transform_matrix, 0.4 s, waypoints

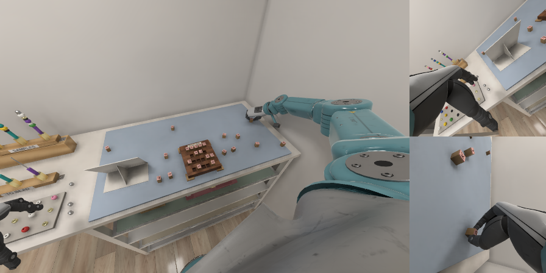R 512 -658 34, 34 -41 -85, 78 62 1, 5, tips 16 31 124, 16 60 125, 7 43 72. L 428 256 160, 0 0 -100, -98 20 0, 96, tips 15 12 123, 21 -106 124, 4 -106 125. Base. Head -35 45. Camera 126 -47 552, 58 -41 -71, -57 -82 0
right matrix: -0.526 0.782 0.335 0.512 0.664 0.624 -0.413 -0.658 -0.532 0.005 -0.846 0.034; gripper: 0.005; thumb: 0.016 0.031 0.124; index: 0.016 0.060 0.125; middle: 0.007 0.043 0.072
left matrix: -0.201 -0.980 -0.003 0.428 -0.980 0.201 0.004 0.256 -0.004 0.003 -1.000 0.160; gripper: 0.096; thumb: 0.015 0.012 0.123; index: 0.021 -0.106 0.124; middle: 0.004 -0.106 0.125
base: 0.000 0.000 0.000
head: -0.611 0.785

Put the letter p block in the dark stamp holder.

right matrix: -0.499 0.809 0.311 0.510 0.689 0.588 -0.424 -0.644 -0.526 0.003 -0.851 0.051; gripper: 0.000; thumb: 0.017 0.046 0.119; index: 0.018 0.046 0.120; middle: 0.007 0.044 0.067
left matrix: -0.201 -0.980 -0.002 0.428 -0.980 0.201 0.004 0.256 -0.004 0.003 -1.000 0.160
head: -0.609 0.785
